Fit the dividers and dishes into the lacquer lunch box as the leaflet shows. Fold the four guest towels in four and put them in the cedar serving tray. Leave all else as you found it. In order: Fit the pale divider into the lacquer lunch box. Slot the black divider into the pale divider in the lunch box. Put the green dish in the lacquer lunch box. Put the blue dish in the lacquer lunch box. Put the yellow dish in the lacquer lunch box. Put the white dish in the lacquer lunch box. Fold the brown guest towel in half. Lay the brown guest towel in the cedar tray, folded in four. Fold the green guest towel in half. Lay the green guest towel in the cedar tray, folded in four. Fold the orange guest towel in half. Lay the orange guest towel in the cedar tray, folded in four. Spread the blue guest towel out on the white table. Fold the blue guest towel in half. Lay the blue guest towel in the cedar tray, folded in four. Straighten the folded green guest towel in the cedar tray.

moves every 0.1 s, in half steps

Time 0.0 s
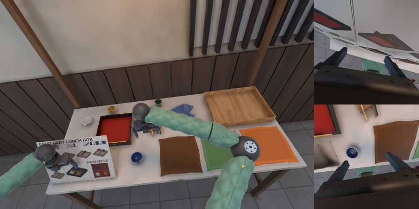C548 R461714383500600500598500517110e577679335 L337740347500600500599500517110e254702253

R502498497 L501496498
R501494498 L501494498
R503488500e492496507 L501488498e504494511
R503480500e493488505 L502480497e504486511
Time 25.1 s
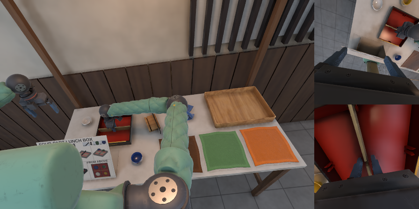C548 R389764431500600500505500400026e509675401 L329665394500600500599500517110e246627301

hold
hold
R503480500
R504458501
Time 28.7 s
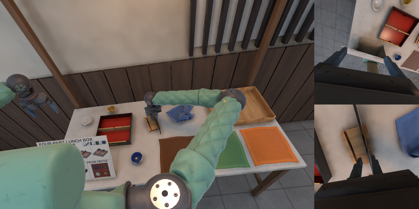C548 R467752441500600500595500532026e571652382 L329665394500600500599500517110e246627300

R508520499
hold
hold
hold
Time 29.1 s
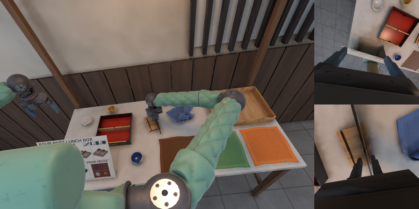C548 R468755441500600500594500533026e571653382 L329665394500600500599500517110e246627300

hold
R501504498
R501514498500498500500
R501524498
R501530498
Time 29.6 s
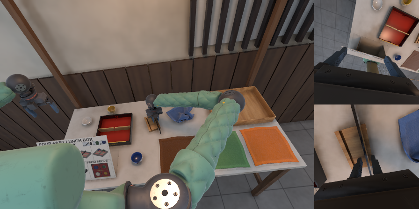C548 R468758441500600499594500534026e570655383 L329665394500600500599500517110e246627300

R502524497
R502516497
hold
hold
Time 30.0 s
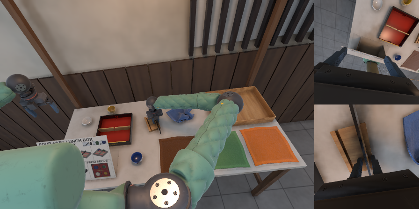C548 R468763441500600499594500534026e569657383 L329665394500600500599500517110e246627300

hold
R501498498500500500474
hold
hold
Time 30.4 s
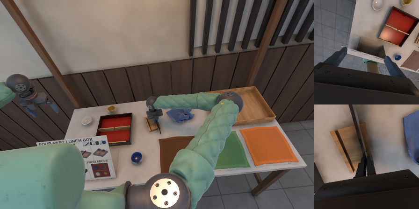C548 R468763441500600499594500534005e569657383 L329665394500600500599500517110e246627300

hold
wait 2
R501478498502500501500
R500458497
R490436497
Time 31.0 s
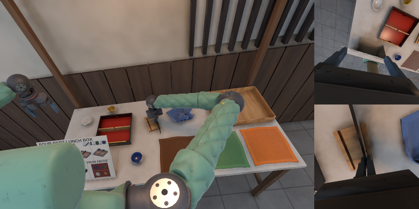C548 R468759441500600500594500534005e570655382 L329665394500600500599500517110e246627300

R475426493501502498500
R449438490501506498500e466480527
R428462484500508500500e450494534
R417480483500508500500e436508539
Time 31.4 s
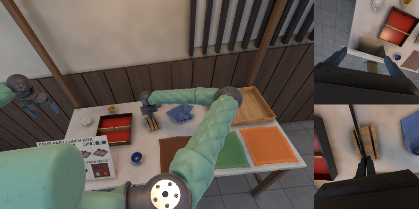C548 R458747439500600501595500530005e566650386 L329665394500600500599500517110e246627300

R412492482500510500500e431512540
R414498480500510500500
R415498479499510502500
R415498479500510503500
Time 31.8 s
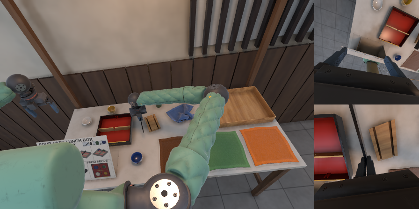C548 R439746436500600500597500523005e553653393 L329665395500600500599500517110e246627300

R414496480502510501500
R414496480500510500500
R415496482500508500500
R415498482502508501500
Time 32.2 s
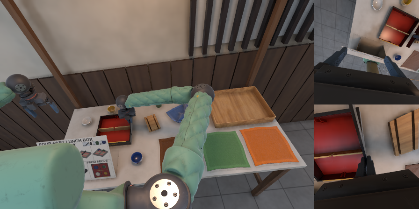C548 R421746432500600500599500516005e538656399 L329665394500600500599500517110e246627300

R415498482502510501500e415512524
R414498480500510500500
R415498479500510500500
R416506480502508501500
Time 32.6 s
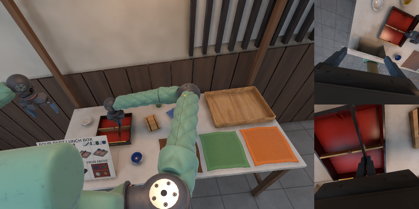C548 R402746428501600500600499509005e522657404 L329665394500600500599500517110e246627301

R425516482502508501500
R450524489
R475524493
R492514497
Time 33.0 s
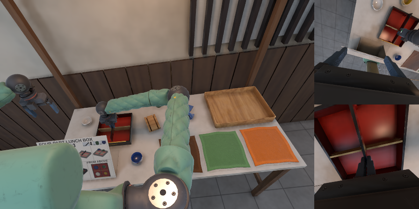C548 R390751426500600501600500505005e511662405 L329665394500600500599500517110e246627301

hold
hold
hold
R501498498
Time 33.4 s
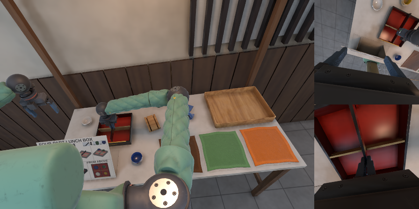C548 R389752426500600501600500506005e510662405 L329665394500600500599500517110e246627301

R501502498497500500500
R501506498
R501508498
R501508498
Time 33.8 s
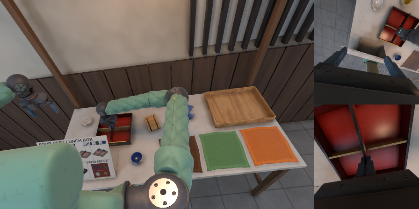C548 R389754426500600500600500506005e510663405 L329665394500600500599500517110e246627301

R501508498
R501508498
R501508498
R501508498
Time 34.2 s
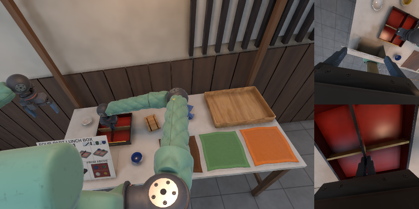C548 R389756426500600500600500506005e509665404 L329665394500600500599500517110e246627301

R501508498
R501508498
R502508497
R502508497
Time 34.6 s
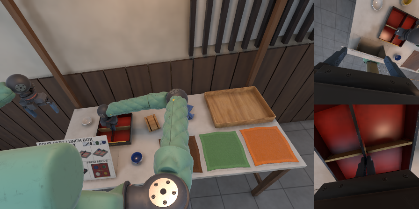C548 R389759426500600500600500506005e509666404 L329665394500600500599500517110e246627301

R502508497
R501508498
R503508500
R503508500
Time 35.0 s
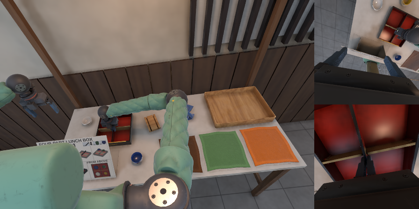C548 R389761426500600500600500506005e508667404 L329665394500600500599500517110e246627301

R501508498
R502508497
R502508497
R503508500
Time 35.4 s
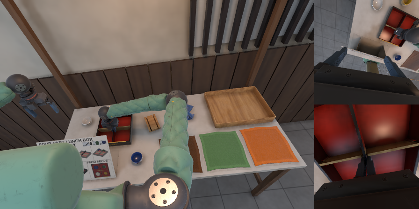C548 R389763426500600500600500506005e508668404 L329665394500600500599500517110e246627301

R501496498
hold
hold
hold
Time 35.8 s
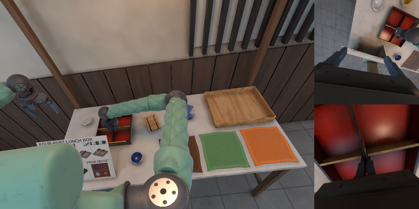C548 R389763426500600500600500506005e508668404 L329665394500600500599500517110e246627301

hold
hold
hold
R503500500
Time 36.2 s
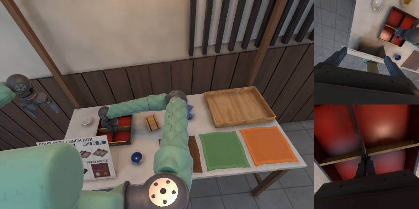C548 R389763426500600500600500506005e508668404 L329665394500600500599500517110e246627301

R503506500
R503510500
R503512500
R503510500
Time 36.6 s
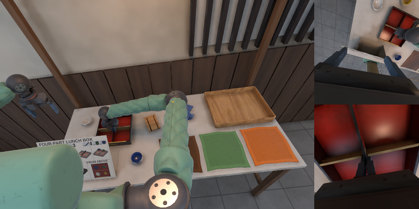C548 R389763426500600500600500506005e508668403 L329665394500600500599500517110e246627301

hold
hold
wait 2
R503496500
R504496498500500500522
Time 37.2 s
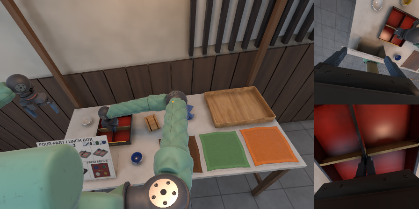C548 R389763426500600500600500506005e508668404 L329665394500600500599500517110e246627301

hold
hold
hold
hold
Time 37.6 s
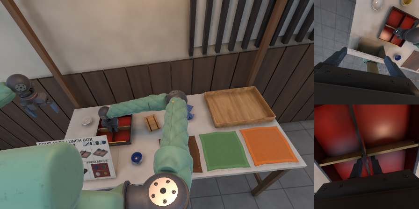C548 R389763426500600500600500506027e508668404 L329665394500600500599500517110e246627301

R501498498
hold
hold
hold
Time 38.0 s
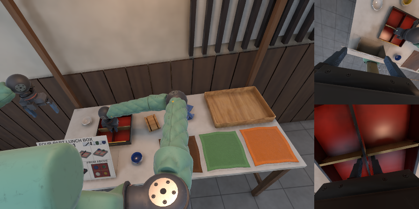C548 R389763426500600500600500506027e508668404 L329665394500600500599500517110e246627301

R501476498
R503454500500500500507
R517432511
R535426520502500501516
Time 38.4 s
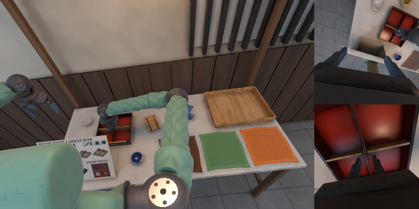C548 R390755427500600500600500506034e510664404 L329665394500600500599500517110e246627301

R554438538
R567462548500500500505
R575480557
R577492558500500500505
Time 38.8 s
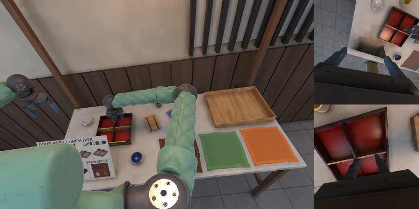C548 R403746437500600500600500506048e522658404 L329665394500600500599500517110e246627301

R578498556
R581498559500500500504
R579496557
R579496557500500500505
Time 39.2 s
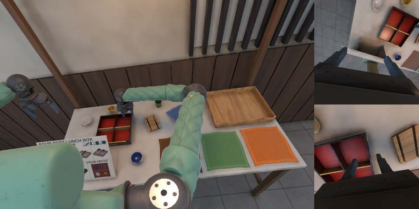C548 R420746450500600500600500506057e533656401 L329665394500600500599500517110e246627300

R578498556
R579498557500502500505
R578498559
R578498559500500500504
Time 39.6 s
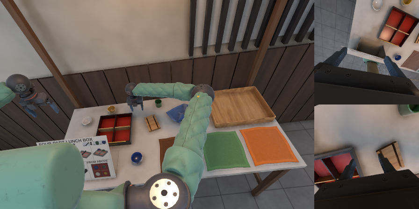C548 R436746462500600500600500505067e541656398 L329665394500600500599500517110e246627300

R578498559e511498496
R579496557501500498505
R579496557
R578496556502500501504
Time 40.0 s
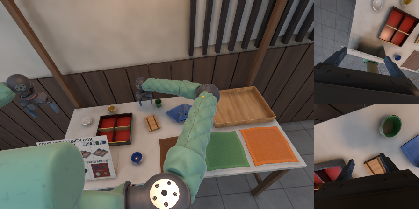C548 R452746475500600500600500505076e546654396 L329665394500600500599500517110e246627300

R579496557
R578500556500500500504
R572514554
R561528545
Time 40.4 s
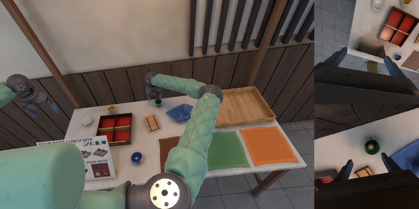C548 R469747487499600499600501505084e549655395 L329665394500600500599500517110e246627300

R535536523
R513534506
R501520498
hold
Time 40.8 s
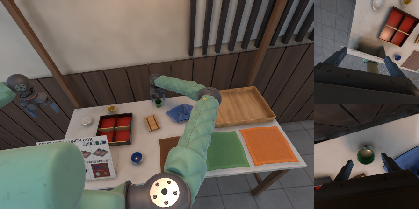C548 R473754491500600499600500505084e548659395 L329665394500600500599500517110e246627300

hold
hold
R502510497
R501522498500500500497
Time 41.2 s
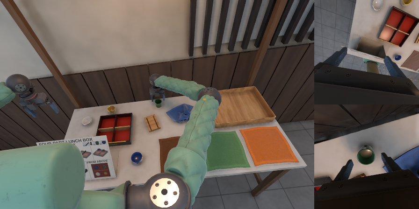C548 R473755491500600500600500505084e548659395 L329665394500600500599500517110e246627300

R501538498
R501542498503500500500
R500538497
R500526497
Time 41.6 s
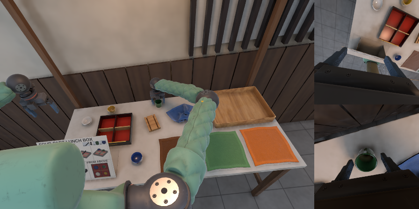C548 R473764491500600500600500505081e545663395 L329665394500600500599500517110e246627300

R500510497500500500500
hold
hold
hold
R503496500500500500496
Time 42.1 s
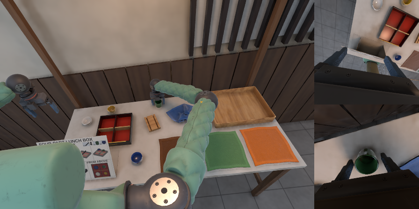C548 R472765490500600500600500505081e545664395 L329665394500600500599500517110e246627300

hold
hold
R502498497500500500496
hold
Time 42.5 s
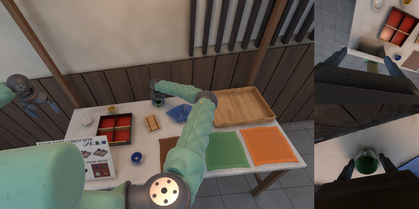C548 R473765491500600500600500505073e545664395 L329665394500600500599500517110e246627300

R502498497500500500496
R501496498
R501496498502500501496
hold
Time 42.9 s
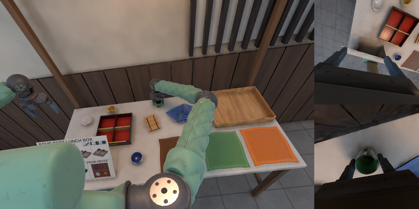C548 R472765491500600500600500505065e545664395 L329665394500600500599500517110e246627300

R502498497500500500496
hold
R501498498500500500496
hold
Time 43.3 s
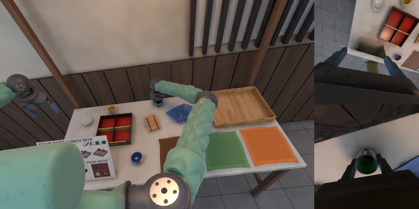C548 R473765490500600500600500505058e545664395 L329665394500600500599500517110e246627300

R501496498500500500496
hold
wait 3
R504476498
R502454497
